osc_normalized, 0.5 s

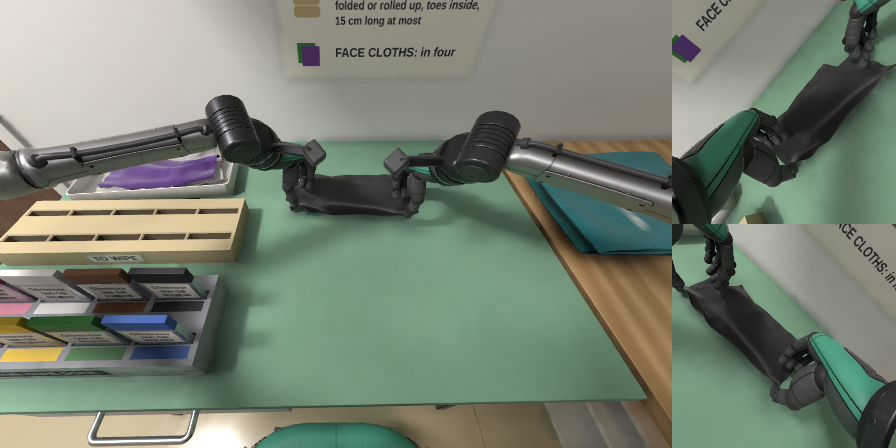R 546 -133 840, 0 5 -100, 98 19 1, 38, tips 15 20 124, 21 73 126, 4 73 125, -12 74 122, -27 75 110. L 574 71 840, 0 -4 -100, -94 35 -1, 38, tips 15 -20 124, 21 -73 125, 4 -74 125, -12 -74 121, -27 -76 109. Base. Head 0 38. Camera 175 0 1217, 64 0 -77, 0 -100 0

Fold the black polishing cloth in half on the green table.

[0.246, 0.061, 0.114, -0.010, 0.000, 0.098, 0.22, 0.000, 0.000, 0.000, 0.000, 0.000, 0.000, 0.000, 0.000, 0.000, 0.000, 0.000, 0.000, 0.000, 0.000, 0.000, 0.242, -0.123, 0.110, 0.021, 0.000, -0.270, 0.19, 0.000, 0.000, 0.000, 0.000, 0.000, 0.000, 0.000, 0.000, 0.000, 0.000, 0.000, 0.000, 0.000, 0.000, 0.000, 0.000, 0.000, 0.000, 0.000, 0.000]
